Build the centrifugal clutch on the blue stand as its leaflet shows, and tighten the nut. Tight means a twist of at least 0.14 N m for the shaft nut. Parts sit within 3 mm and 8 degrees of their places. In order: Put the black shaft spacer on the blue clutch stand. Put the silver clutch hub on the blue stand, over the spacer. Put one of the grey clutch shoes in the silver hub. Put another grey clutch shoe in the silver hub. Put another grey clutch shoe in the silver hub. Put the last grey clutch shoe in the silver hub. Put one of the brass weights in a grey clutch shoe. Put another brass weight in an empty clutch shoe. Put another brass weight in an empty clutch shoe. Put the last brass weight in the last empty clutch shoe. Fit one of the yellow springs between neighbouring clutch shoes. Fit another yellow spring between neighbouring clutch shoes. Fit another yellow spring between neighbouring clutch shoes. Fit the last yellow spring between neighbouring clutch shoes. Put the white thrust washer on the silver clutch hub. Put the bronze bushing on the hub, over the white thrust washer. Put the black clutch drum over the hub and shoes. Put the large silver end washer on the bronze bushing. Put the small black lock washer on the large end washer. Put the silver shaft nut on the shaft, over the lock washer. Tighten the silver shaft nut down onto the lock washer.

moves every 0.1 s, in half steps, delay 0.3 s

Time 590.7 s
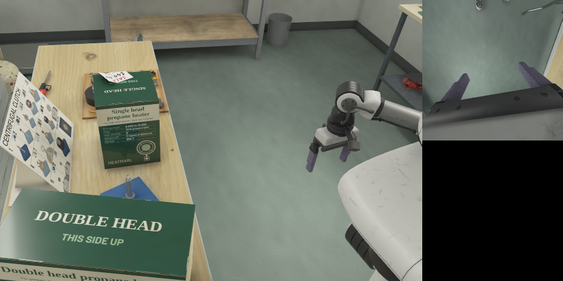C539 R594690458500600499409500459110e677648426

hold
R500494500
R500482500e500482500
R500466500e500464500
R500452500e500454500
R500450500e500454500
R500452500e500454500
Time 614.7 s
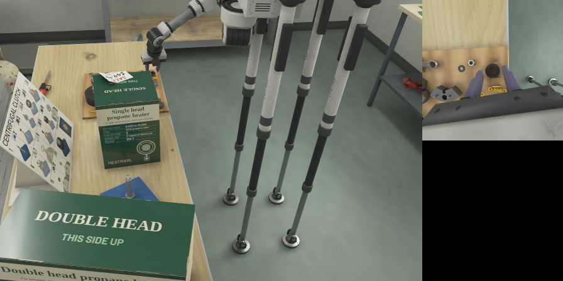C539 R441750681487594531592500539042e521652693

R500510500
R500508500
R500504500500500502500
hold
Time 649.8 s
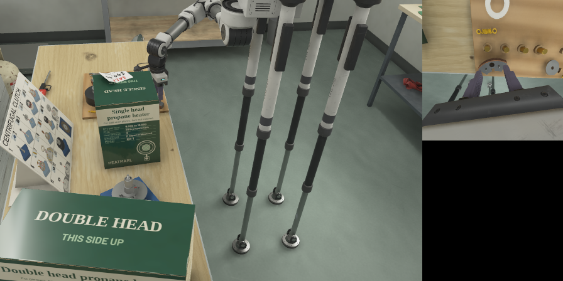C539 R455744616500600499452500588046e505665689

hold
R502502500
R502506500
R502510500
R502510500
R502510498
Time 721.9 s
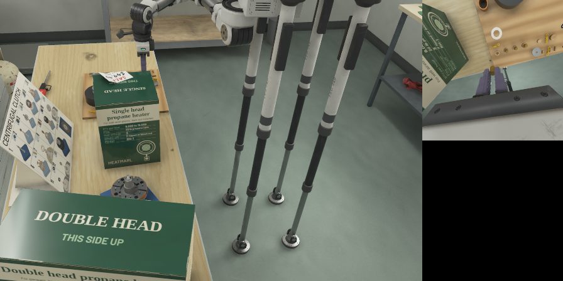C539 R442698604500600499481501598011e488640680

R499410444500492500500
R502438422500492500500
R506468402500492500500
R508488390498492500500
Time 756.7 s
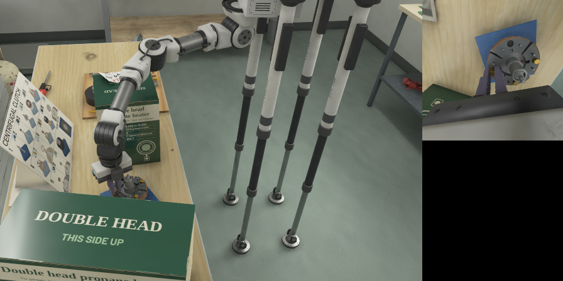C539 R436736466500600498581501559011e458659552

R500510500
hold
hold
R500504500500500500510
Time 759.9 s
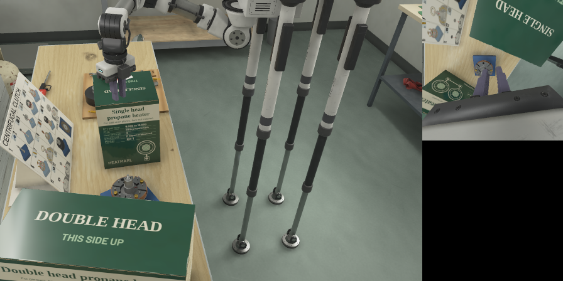C539 R437674514499600498561502579018e448622604

R502502614500488500500
R502502614500488498500
R502500614500488498500
R500500614500488498500
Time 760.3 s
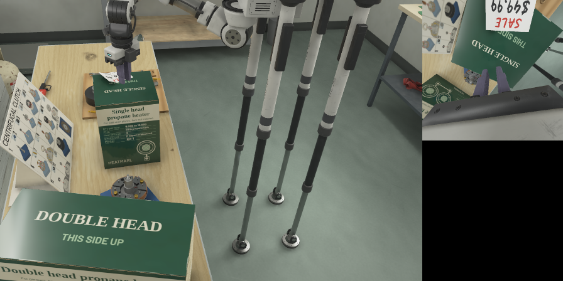C539 R438674538499600499554502584018e452623628

R502502614502488500500e546524597
R502500614502488500500
R502500614500488500500
R502504614500488498500
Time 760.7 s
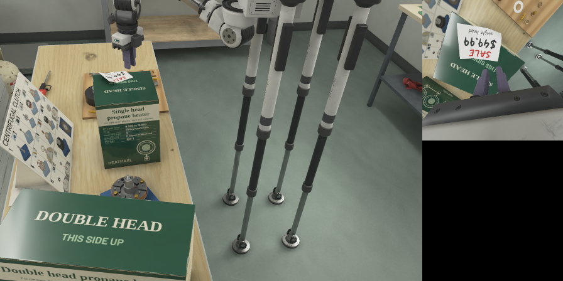C539 R439674563500600499546501589018e461626650

R502510612502488498500
R502530602502488500500
R502554590502488500500e567524559
R501580570502488500500e555524545
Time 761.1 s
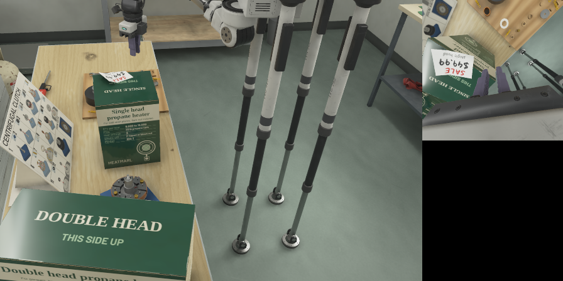C539 R439675587500600499538501593018e475632669

R501596552502488500500e539538535
R501604540500488500500
R499606536500488500500
R501606536500488500500
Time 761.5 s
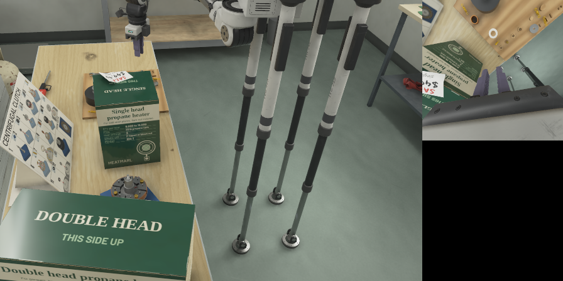C539 R440691603500600499529501596018e487639679

R503606536502488500500
R503606536502488502500
R503606536500488502500
R505598532500488500500
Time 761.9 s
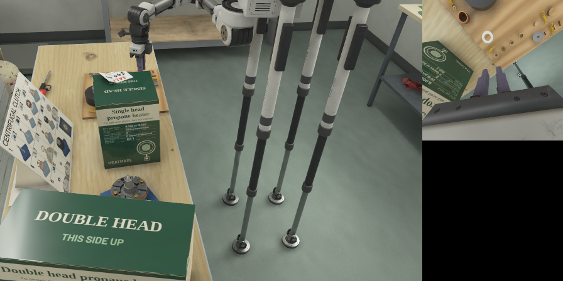C539 R440714611501600499520501598018e492651684

R507586528500490500500e522546506
R508572522502492500500
R506556518500494500500
R504536512
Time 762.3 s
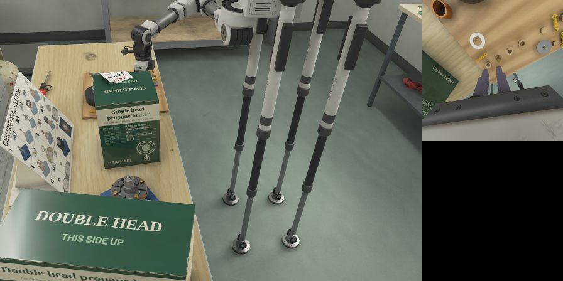C539 R441735617500600499512501599018e497662686

R504522508500498502500
R502510504
hold
hold
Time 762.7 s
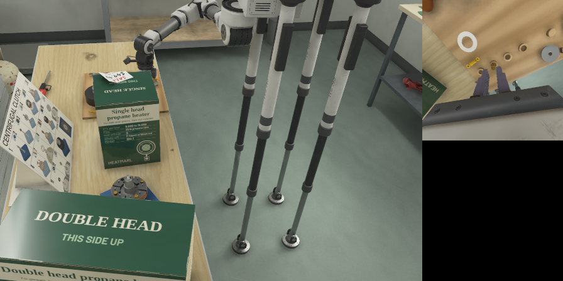C539 R442744620500600499509501600018e500666687

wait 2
R500502500
R500506500
R500510500
R500510500
R500512500
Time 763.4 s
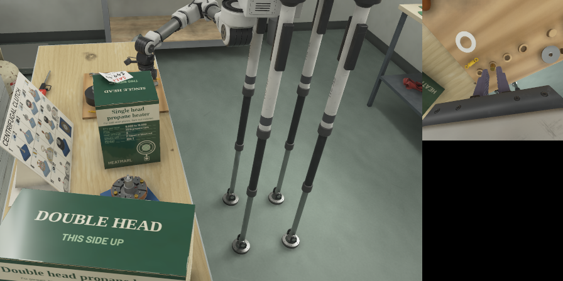C539 R442744620500600499508501600018e500666687

R500512498500500498500
R500512498
R500510500
R500510500
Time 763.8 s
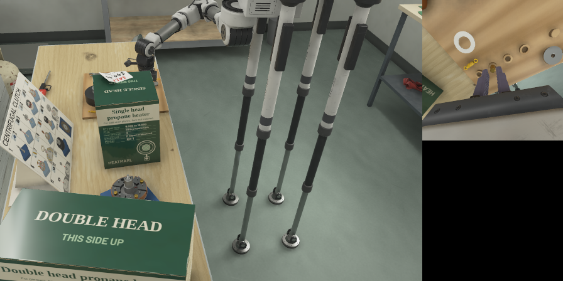C539 R442747620500600499509501600018e500667687

R500510500
hold
R500502500
R500500500500500500482
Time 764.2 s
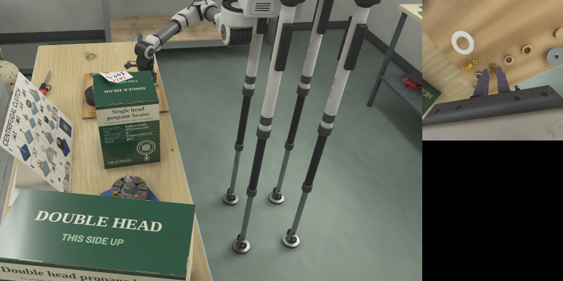C539 R442749620501600499509501600018e499668686

hold
hold
hold
hold
hold
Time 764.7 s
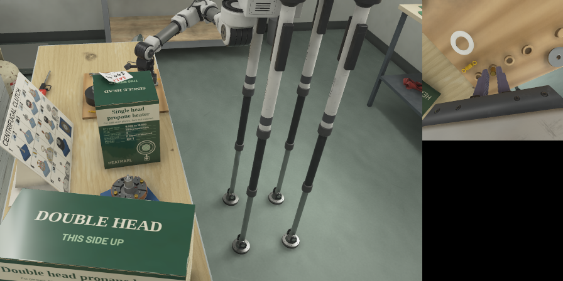C539 R442749620501600499509501600015e499669686

hold
hold
R500490500
R500476500
R500452500
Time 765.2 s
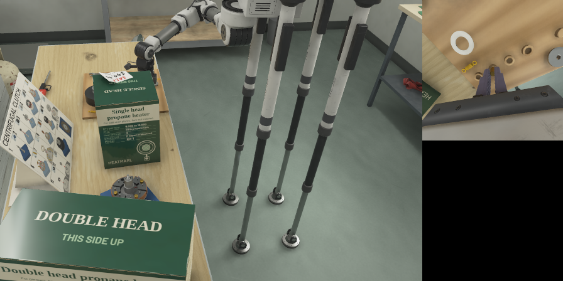C539 R442749620501600499509501600010e499669686

R498430498500498500500
R498410496500496500500
R496396492500492500500e498450502
R494390484500490500500
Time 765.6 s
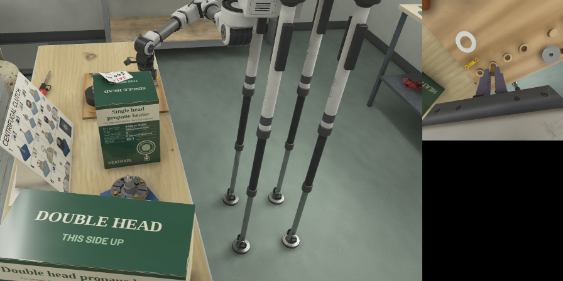C539 R442740620500600499508501600010e500663687

R493392472500490498500
R493394464500490498500
R493394460498488500500
R495394458498488500500
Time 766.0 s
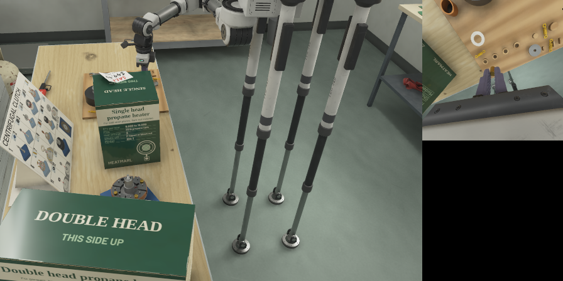C539 R441717617500600500502500600010e497652686

R497394458500490500500e466456475
R497394456500490500500e467456473
R499396454498488500500e469450469
R499402446500488498500
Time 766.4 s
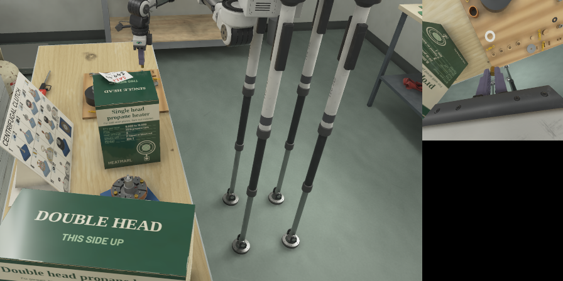C539 R440694608500600499493500600010e491641682

R499414434500490498500
R498442414500490500500
R498468398498490500500
R498488388498490500500
